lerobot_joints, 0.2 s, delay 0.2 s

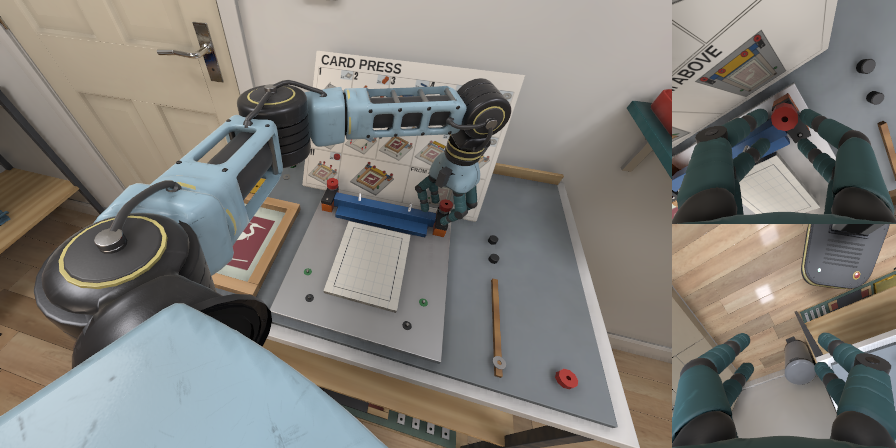R joints 143 91 -133 133 97 -98 -54, 336 -325 152, 0 0 -100, -13 99 1, 70, tips 19 -43 131, 19 43 131, -19 43 131, -19 -43 131. L joints 83 39 -84 78 -96 90 -53, 554 218 77, 0 0 -100, -3 -100 0, 32, tips 19 24 131, 19 -24 131, -19 -24 131, -19 24 131. Torso joints 639. Base. Head 47 50. Camera 106 56 534, 44 47 -77, 73 -68 0
{"right_j1.pos": 143.1, "right_j2.pos": 90.9, "right_j3.pos": -132.8, "right_j4.pos": 133.4, "right_j5.pos": 96.8, "right_j6.pos": -97.9, "right_j7.pos": -54.1, "right_grip.pos": 63, "right_thumb_x.pos": 18.6, "right_thumb_y.pos": -43.0, "right_thumb_z.pos": 131.3, "right_index_x.pos": 18.6, "right_index_y.pos": 43.3, "right_index_z.pos": 131.0, "right_middle_x.pos": -18.6, "right_middle_y.pos": 43.3, "right_middle_z.pos": 131.0, "right_ring_x.pos": -18.6, "right_ring_y.pos": -43.3, "right_ring_z.pos": 131.0, "left_j1.pos": 82.7, "left_j2.pos": 39.2, "left_j3.pos": -84.0, "left_j4.pos": 78.5, "left_j5.pos": -95.7, "left_j6.pos": 90.3, "left_j7.pos": -53.0, "left_grip.pos": 29, "left_thumb_x.pos": 18.9, "left_thumb_y.pos": 23.8, "left_thumb_z.pos": 130.9, "left_index_x.pos": 18.6, "left_index_y.pos": -24.5, "left_index_z.pos": 131.4, "left_middle_x.pos": -18.6, "left_middle_y.pos": -23.6, "left_middle_z.pos": 130.8, "left_ring_x.pos": -18.6, "left_ring_y.pos": 23.6, "left_ring_z.pos": 130.6, "t1.pos": 638.6, "forward.pos": 0.0, "left.pos": 0.0, "turn_left.pos": 0.0, "pan.pos": 46.9, "tilt.pos": 49.9}

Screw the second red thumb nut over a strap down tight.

{"right_j1.pos": 143.0, "right_j2.pos": 90.9, "right_j3.pos": -132.9, "right_j4.pos": 133.4, "right_j5.pos": 96.7, "right_j6.pos": -97.7, "right_j7.pos": -54.1, "right_grip.pos": 63, "right_thumb_x.pos": 18.6, "right_thumb_y.pos": -43.2, "right_thumb_z.pos": 131.3, "right_index_x.pos": 18.6, "right_index_y.pos": 42.9, "right_index_z.pos": 130.7, "right_middle_x.pos": -18.6, "right_middle_y.pos": 42.9, "right_middle_z.pos": 130.7, "right_ring_x.pos": -18.6, "right_ring_y.pos": -42.8, "right_ring_z.pos": 130.7, "left_j1.pos": 82.8, "left_j2.pos": 35.3, "left_j3.pos": -84.0, "left_j4.pos": 74.7, "left_j5.pos": -96.0, "left_j6.pos": 90.3, "left_j7.pos": 9.9, "left_grip.pos": 29, "left_thumb_x.pos": 18.9, "left_thumb_y.pos": 24.6, "left_thumb_z.pos": 130.9, "left_index_x.pos": 18.6, "left_index_y.pos": -24.2, "left_index_z.pos": 131.3, "left_middle_x.pos": -18.6, "left_middle_y.pos": -24.0, "left_middle_z.pos": 131.0, "left_ring_x.pos": -18.6, "left_ring_y.pos": 24.0, "left_ring_z.pos": 130.7, "t1.pos": 639.6, "forward.pos": 0.0, "left.pos": 0.0, "turn_left.pos": 0.0, "pan.pos": 46.8, "tilt.pos": 49.9}
